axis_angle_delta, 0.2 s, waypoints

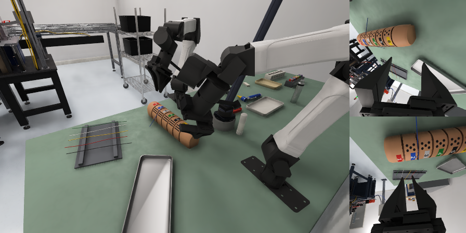R 231 -182 144, 54 18 -82, -29 96 2, 21. L 224 95 123, 21 -46 -87, 28 87 -39, 75. Camera 496 465 446, -40 -75 -53, -89 46 2

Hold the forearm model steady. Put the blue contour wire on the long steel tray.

right position: -1.3 1.5 -0.2; rotation: -0.10 0.47 -0.88 0.8
left position: -1.3 -1.4 -0.6; rotation: 0.22 -0.30 -0.93 15.9
